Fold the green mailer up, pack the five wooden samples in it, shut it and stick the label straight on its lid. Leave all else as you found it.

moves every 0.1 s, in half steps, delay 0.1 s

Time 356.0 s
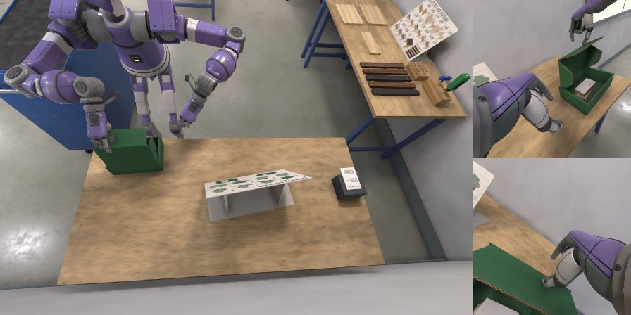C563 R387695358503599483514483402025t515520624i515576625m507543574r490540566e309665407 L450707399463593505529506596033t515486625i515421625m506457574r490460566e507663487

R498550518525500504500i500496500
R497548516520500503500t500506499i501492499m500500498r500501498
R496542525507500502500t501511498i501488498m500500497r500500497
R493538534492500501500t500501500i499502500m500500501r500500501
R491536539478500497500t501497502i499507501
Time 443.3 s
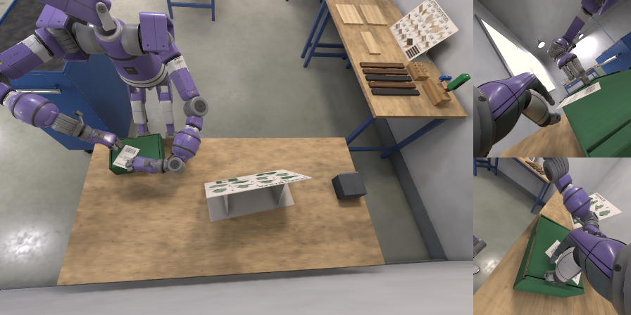C563 R370735378505600500600495496009t515529624i516563626m506544574r490540566e280662404 L393735352425567499567575501011t515471625i515434626m506456574r490460566e464705418

L468506501
L470504500
L475504501
L483502500499500498500
L491496499501500496500
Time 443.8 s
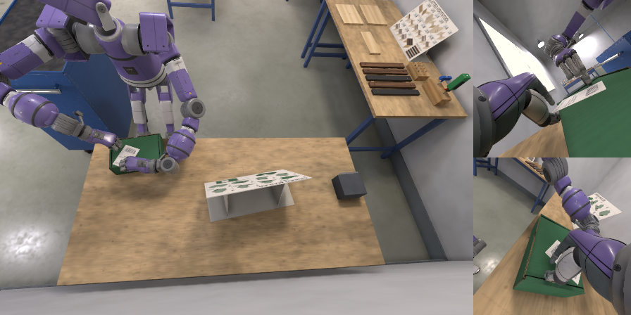C563 R370735378505600500600495496009t515529624i516563626m506544574r490540566e280662404 L385736353425567499567575501011t515471625i515434626m506456574r490460566e460707417

L496488499501500491500
Rt499503501 L498484501502500487500e521478494
L497482499500500483500e525472493
Rt499503500 L496484501500500481500
L496488506501500478500
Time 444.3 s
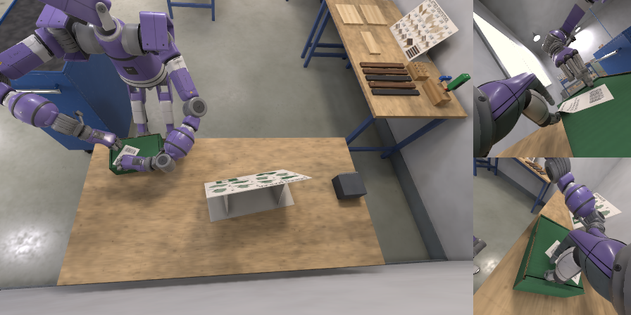C563 R370735378505600499600495496009t515530625i516563626m506544574r490540566e280661404 L384734353432574499574568501011t515471625i515434626m506456574r490460566e463703416

L494492506501500478500
Rt499502499 L495498508500500483500
L496500508500500489500
Rt499502499 L499502504502500493500
Lt502500500
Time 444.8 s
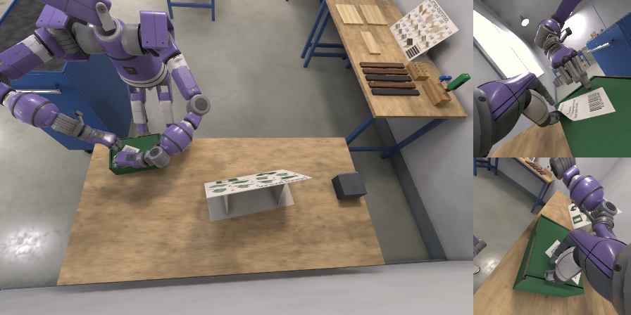C563 R370735378505600500600495496009t515530625i516563626m506544574r490540566e280661404 L383732355446584499584554501010t513470624i515434626m506456574r490460566e468697414

Lt503500500
L500502500500500500500t503500500
L500502500
Lt501498500i500503500
L502502499499504496500t500496500i501505500
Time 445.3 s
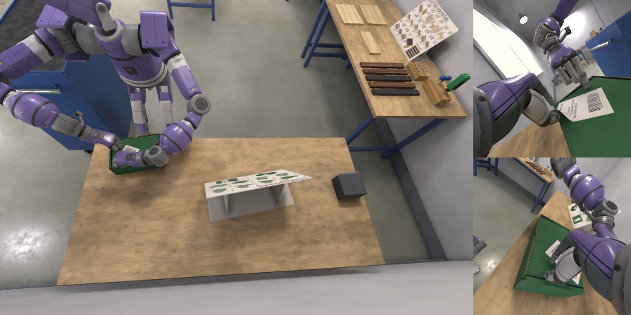C563 R370735378505600500600495496009t515530624i516563626m506544574r490540566e280662404 L383732356447585499585553502009t515469624i515434626m506456574r490460566e468697414

L504504499500510494500i500505500
L504504499499512492500t499497500i500505500
L504502499499512492500t499497500i500505500
L504502499501510491500t500497500i501505500
L504504499501510491500t500497501i501506500
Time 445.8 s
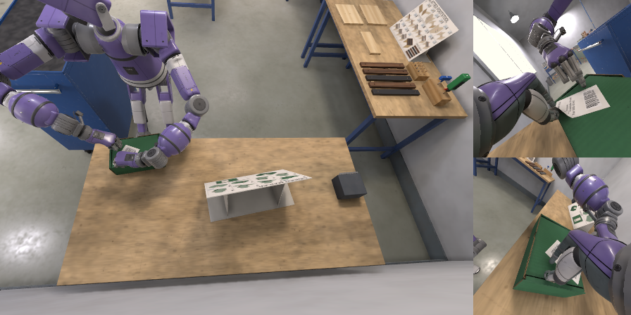C563 R370735378505600500600495496009t515530624i516563626m506544574r490540566e280662404 L384733356452588503587548494001t515464624i516441626m506456574r490460566e466695411

L504504499499512492500t500497500i501505499
L504504499499512492500t500496500
L502504499t500500499i500503499
Lt500495498i501509497m500500499r500500499
Rt499503500 Lt501489496i502516494m500500497r500500497
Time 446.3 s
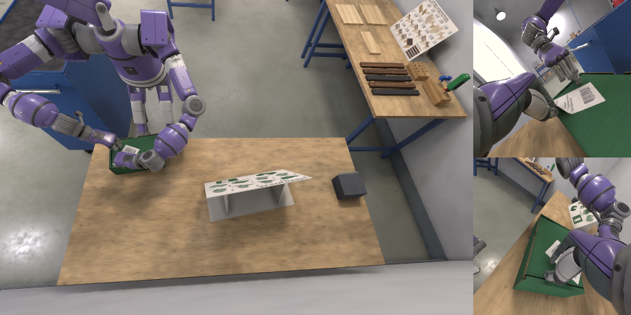C563 R370735378505600500600495496009t515530624i516563626m506544574r490540566e280662404 L385734356458591506590542486000t515459624i516446626m506456574r490460566e463693408

Lt502485494i503519492
Lm500500497r500500497
Lt502485494m500500497r500500497
Lm500500497r500500497
Lm500500497r500500497
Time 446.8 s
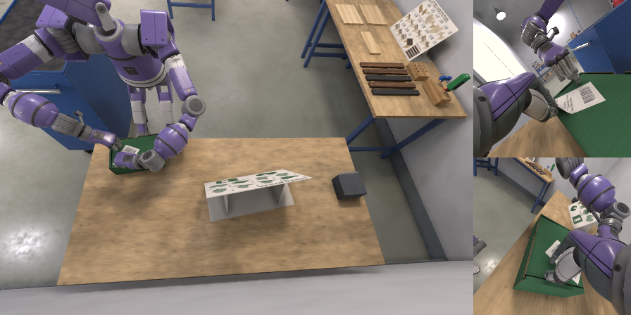C563 R370735378505600500600495496009t515530625i516563626m506544574r490540566e280662404 L385734356458591506590542486000t515458623i521449626m506456570r490460562e463693408

L501500502500502500500t503483493i500520491m500500497r500499497
L500492506501506496500t504477489i501526486m500500497
Rt499502499 L500486513499508492500t505476489i503527486m500500497r500499498
L499484515498508494500t506475488m500500497r500499498e509480495
L500484517499508496500m500499498
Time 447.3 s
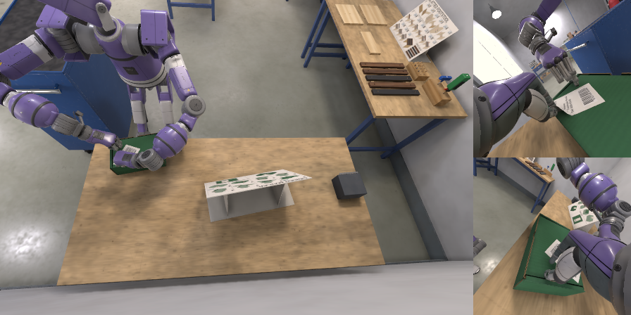C563 R370735378505600500600495496007t515531624i516563626m506544574r490540566e280662404 L385733357462592507591539483000t514458623i517450625m506456565r490459558e463692408

L499486515499506498500i505525487r500499499
Ri499501500 L498486513t507475488m500499499r500499499
Rt496501500i499502500 L499484509
L498484505
Rt495500500 L497486503
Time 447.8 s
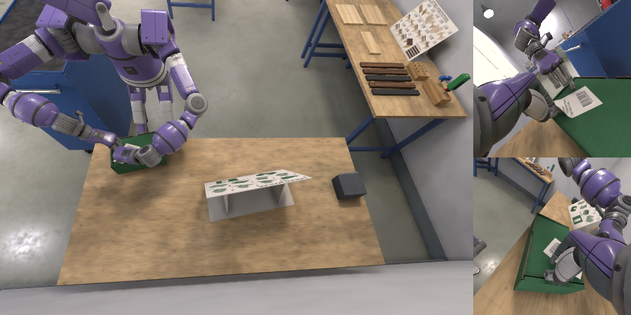C563 R370735379505600500600495496007t517531624i515562625m506544574r490540566e280661404 L386730361464593507591537479000t513459623i517450625m506455563r490457556e466689408

Ri499503500
Rt494500501 Lt509474488
hold
R499516498t497502500i500498500 Lt509469484i506528484
R499520498t498507498i501492498m500500497r500500498 L497492499t510467482i507530482
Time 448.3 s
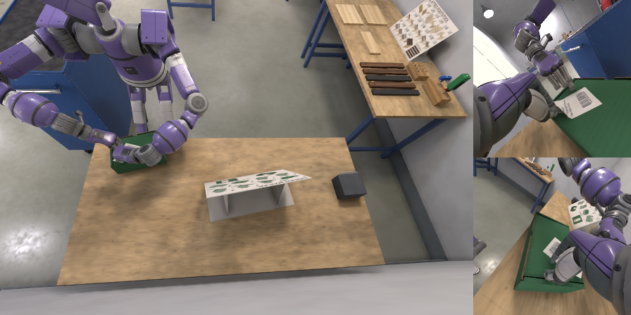C563 R370734378505600500600495496008t517531624i515564625m506544574r490540566e280661404 L386730361464593508591537479000t513459624i517450625m506455563r490457556e466689408

R499524496t499510497i502490498r500500497 Lt510466481i507531481
R501526496t499507498i501494499m500500497r500500497
R501528497t497496501i499507502m500500502r500500502 L497490497i507530482
R504530499t495495501 L499488496
R502532499t495495502
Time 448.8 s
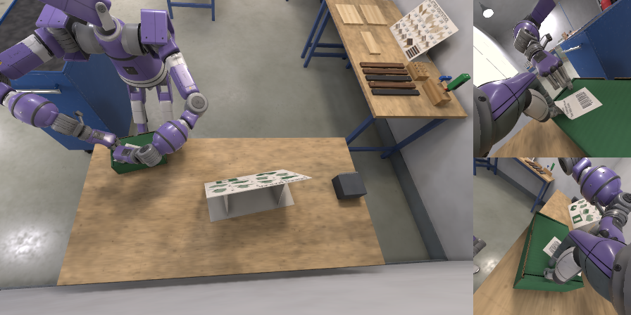C563 R370735378505600499600495496003t519533623i516557624m506544572r490540564e280661404 L386730361464593508591536479000t514460624i517451625m506455563r490457556e466689408

R500534500t494496502i499507501m500500501
Rt493496502i498507501
Rt493495502i499506501 Lt509464480i506529483
Rt492495502i499504501
L497488497t509460476i507532480
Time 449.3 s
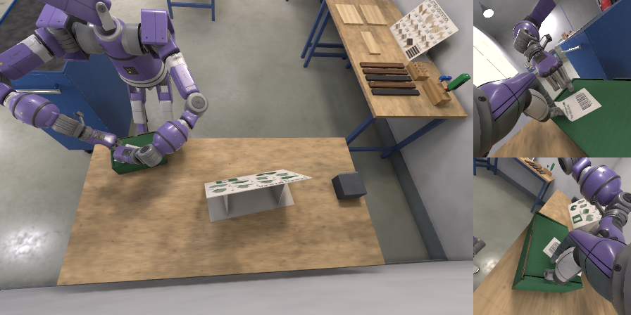C563 R370735377504600500600496496008t518531624i515565625m506544574r490540566e281662403 L386730361464593508591536479000t515461624i517452625m506455563r490457556e466689408

R496536501t491494502 Lt510458473i508534477
R498540501i499501500 L499488496i508535476
R498544501t491494501i500499500 L499486496
R498548501t490494501i500498500 L499484496
Ri500498500 L498482494
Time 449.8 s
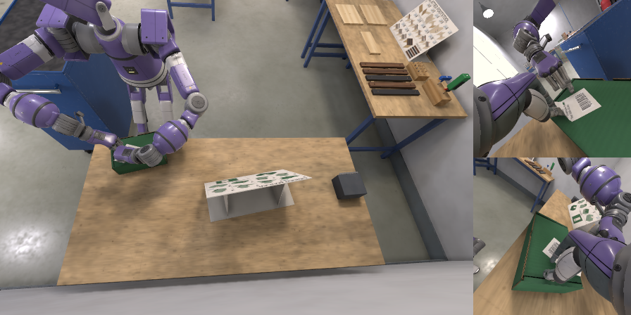C563 R371735377504600500600496496009t518531625i515566626m506544574r490540566e281662403 L386730361464593508591536479000t515460624i517452625m506455563r490457556e466689408

R499502496500500500500t489494501 L501502496500500500500
Ri500499499
R503504497t495497500
Rt500499500
Rt502499499
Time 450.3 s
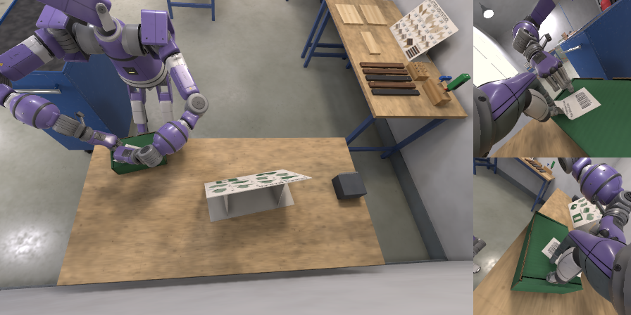C563 R371735377503600500600497496012t508527625i515564625m506544574r490540566e281662402 L387730360464593508591537479000t515459623i517451625m506455563r490457556e466689408

R500504500t504499499 L501504504494500502500t509462477i508535477
R500506500t505500499 L502504510481500505500t509464478i508533478
R499510503t505500500i500500501 L504502516470500506500t509464479i507532480
R497512503t505501500 L504500518467500508500t509465480
R497516503t505502500 L504502516467500510500i507531481
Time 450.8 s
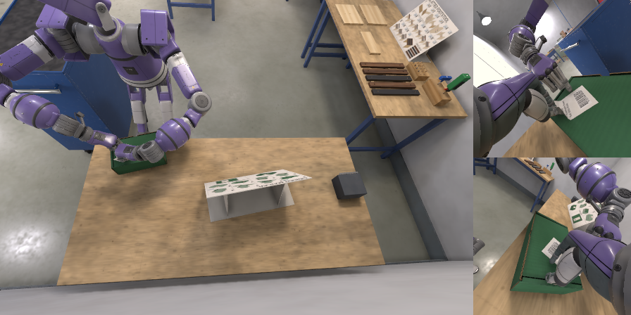C563 R371735377504600499600495496012t511527624i515563625m506544574r490540566e281662403 L387730362462592496590536474000t515459623i517450625m506455563r490457556e471690412

R497522503t505503500 L503502514469500509500t509466480
R497524503t505504500i499502500 L505504513469500507500e529506534
R495528504t505505500 L505506515469500507500
R495530504t506506500i499503501 L505508515467500510500
L505508513467502510500t509466481i507530482
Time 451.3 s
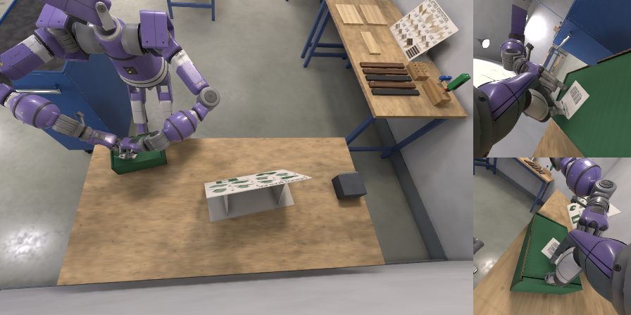C563 R371735377505600499600495496012t512526624i515563625m506544574r490540566e281662403 L388730365455583468587533464000t515459623i517450625m506455563r490457556e479693422

Rt507506500 L505508513469502507500
Rt507507500 L502510512469500507500
Rt508508500 L503506509475500507500
Rt508508499 L503500508
R497532503t509508499 L504496505
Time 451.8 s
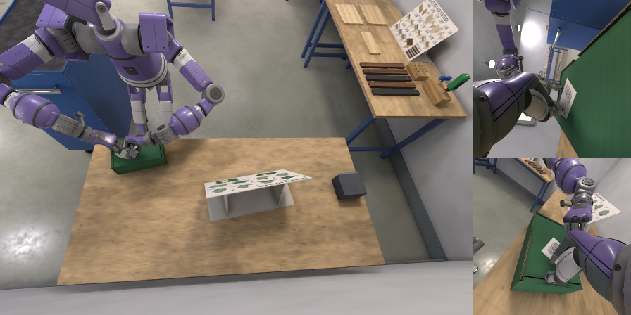C563 R371735377505600498600495496011t512527625i515563625m506544574r490540566e281662403 L388731368449567446584528454000t515459623i517450625m506455563r490457556e483698433

L503496503
Rt510509498i499503500 L504494505
L503492503
Rt510509498
Rt510509498
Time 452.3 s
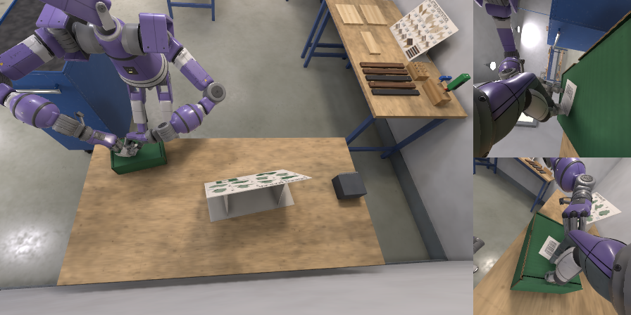C563 R370735377504600498600496496011t513528625i516564625m506544574r490540566e281662403 L389730370448566446584528454000t515459623i517450625m506455563r490457556e485697434

Rt511510498i498501501 L501500497
hold
hold
Rt512511498 L501490504
L503480509
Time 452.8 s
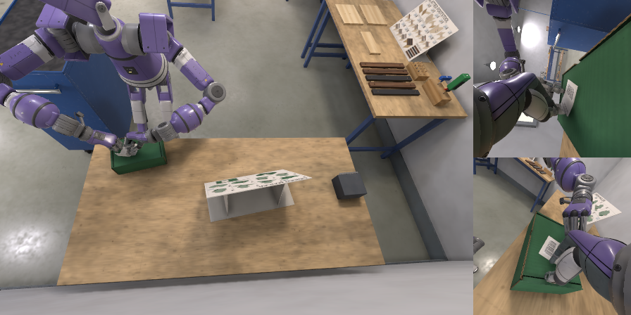C563 R370735377505600498600495497011t513528625i515564625m506544574r490540566e281663403 L389729370448566446584528454000t515459623i517450625m506455563r490457556e485697434

Rt513512497 L506476517
Rt513513497 L508474523e522476513
Rt513513497 L510476526e523476515
L507480525e519480517
Rt513514497 L506484521
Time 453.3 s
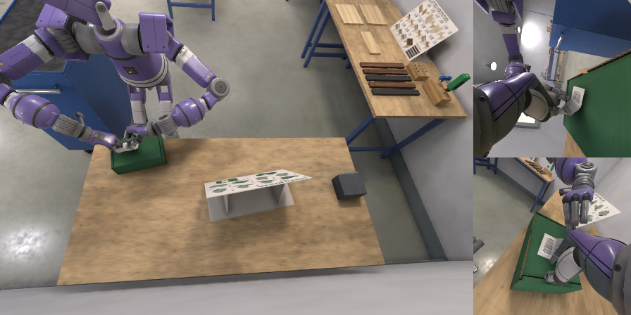C563 R370735377505600498600495497011t514528625i515564625m506544574r490540566e281663403 L391723375449566446584528454000t515459623i517450625m506455563r490457556e490692437

L506488517
Rt514514496 L503494509
Rt514514496
Rt514515496
hold
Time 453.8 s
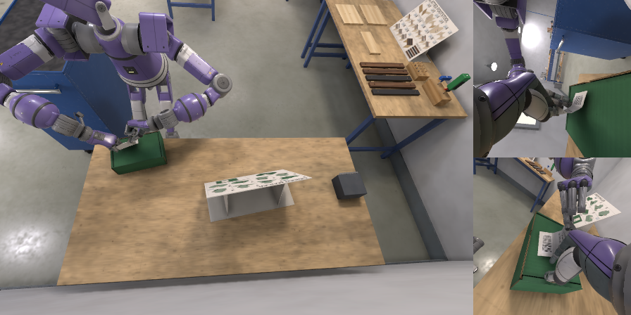C563 R370735377505600498600495497011t514528625i515564625m506544574r490540566e281662403 L392720380448566446584528454000t515459623i517450625m506455563r490457556e492689439

hold
Rt515516496
hold
Rt515516495 L502502495
Rt515516495
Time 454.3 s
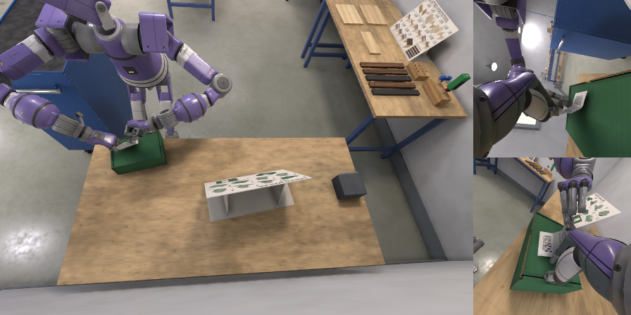C563 R370735377505600498600495497011t514528625i515564625m506544574r490540566e281662403 L391720380448566446584528454000t515459623i517450625m506455563r490457556e492689439

Rt515517495
hold
Rt516517495
R499528504 L502496499
R499524504t516518495 L504488501
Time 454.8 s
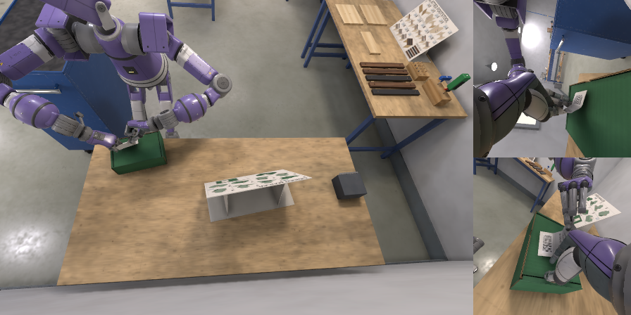C563 R370735377505600498600495497011t514528625i515564625m506544574r490540566e281662403 L392720379448566446584528454000t515459623i517450625m506455563r490457556e492689439

R500514506t516518494 L508476499
R500502506 L511464502
R498490501 L514458503501502502500
R493476492501500502500t495498501i499497500 L513458502503504503500
R487468481500498500500t488487504i500498499 L511470500508508505500
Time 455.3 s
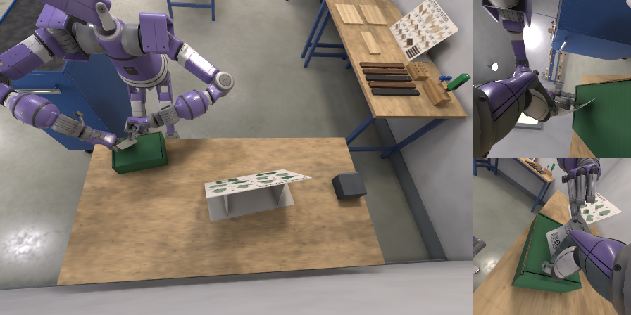C563 R370734377504600500600496496000t529544619i515566626m506544574r490540566e280662404 L394712380448566446584528454000t515459623i517450625m506455563r490457556e494686440

R480470469501496497500t487486504i500498499 L509484495516512509500t510466480i507530483
R475472460501492497500e495492504 L505494492522516513500
R472474457499492498500t497496501 L504500492524520515500
R475476460499494498500 L505502492524522515500
R482484473500496500500 L505502490525520516500
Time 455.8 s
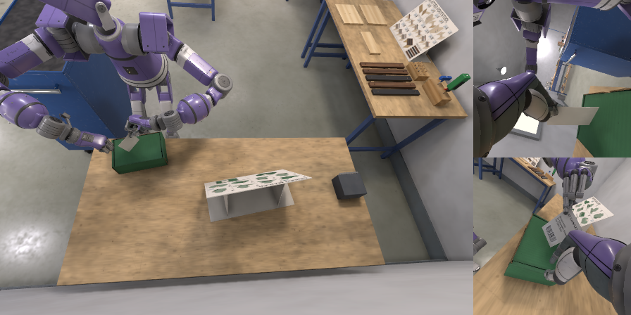C563 R365726369506600500600494501009t515530624i515564625m506544574r490540566e278660405 L396707379436568464575543449000t515458623i517450625m506455563r490457556e492688437

R490492484500496500500 L503502490525520516500e473518467
R495496493 L504504492523520515500
R499500498 L503502490523520515500
L503502490524522515500
L503504490524522515500
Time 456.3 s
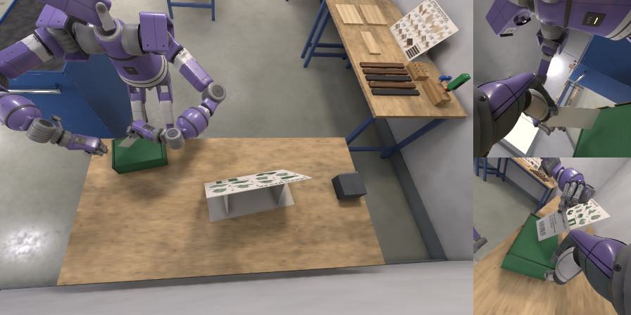C563 R362723365506600500600494504009t515530624i515564625m506544574r490540566e278660405 L397707378422562493556565449000t515458623i517450625m506455563r490457556e484694428

L501506491524520515500e455528470
L502504493521516511500e458528477
L501504496516512509500
L499502498508506505500
hold
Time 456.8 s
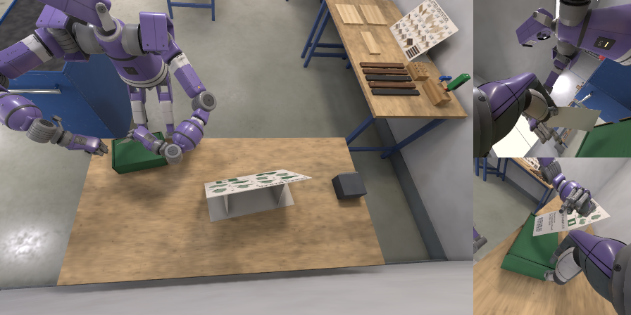C563 R362723365506600500600494504009t515530624i515564625m506544574r490540566e278660405 L397707377416551518539581455000t515458623i517450625m506455563r490457556e473700421

hold
hold
hold
L501502502
hold
hold
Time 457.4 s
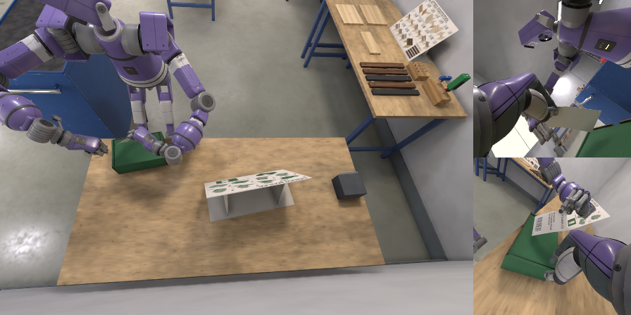C563 R362723365506600500600494504009t515530624i515564625m506544574r490540566e278660405 L397708377415550519538581456000t515458623i517450625m506455563r490457556e472700421

hold
R502502506 L496508506503498503500e494518513
R507502512500502500500 L494518513505492507500e494530525
R512502521 L493530517508488510500e495540540
R517502528501502502500 L495536515508486510500e490544542
R520504531501504502500 L498538505505488509500e481538530
